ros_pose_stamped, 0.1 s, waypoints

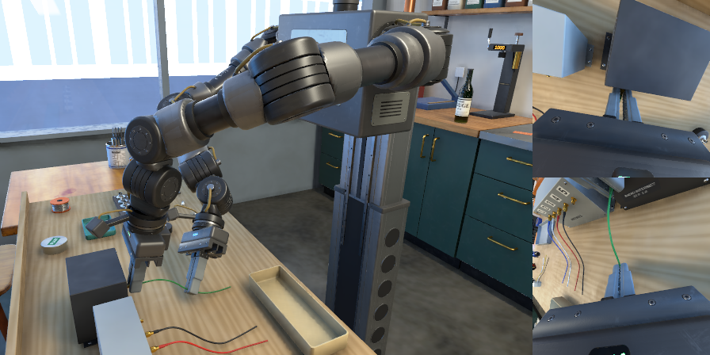R 530 153 26, 51 55 -66, 31 -83 -46, 1. L 639 151 75, 20 -12 -97, -4 -99 11, 7. Base. Camera 759 802 512, -49 -80 -34, -86 52 2
right_pose: {position: {x: 0.5298, y: 0.1526, z: 0.0260}, orientation: {x: -0.909, y: -0.077, z: -0.303, w: 0.278}}
right_gripper: {position: 0.0011}
left_pose: {position: {x: 0.6388, y: 0.1511, z: 0.0745}, orientation: {x: 0.993, y: -0.015, z: 0.102, w: 0.059}}
left_gripper: {position: 0.0074}
base: {forward: 0.0000, left: 0.0000, turn_left: 0.000}

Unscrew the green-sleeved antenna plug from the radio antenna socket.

right_pose: {position: {x: 0.5295, y: 0.1517, z: 0.0260}, orientation: {x: -0.907, y: -0.076, z: -0.306, w: 0.279}}
right_gripper: {position: 0.0000}
left_pose: {position: {x: 0.6363, y: 0.1534, z: 0.0717}, orientation: {x: 0.902, y: 0.022, z: 0.084, w: 0.422}}
left_gripper: {position: 0.0004}
base: {forward: 0.0002, left: 0.0000, turn_left: -0.001}
